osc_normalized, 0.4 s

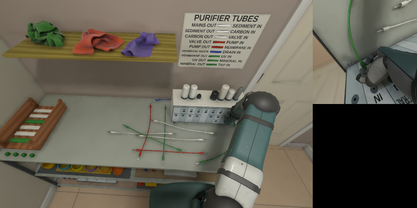R 623 -358 881, 45 -72 -53, 2 60 -80, 8, tips 22 31 105, 18 64 106, 7 44 64. Base. Head 2 48. Camera 19 176 1709, 67 2 -74, 4 -100 0

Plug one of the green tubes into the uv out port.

[-0.070, -0.010, -0.010, -0.012, -0.003, 0.016, 0.85, -0.025, 0.008, 0.003, 0.002, -0.002, 0.011, 0.000, -0.006, 0.067, 0.000, 0.000, 0.000, 0.000, 0.000]
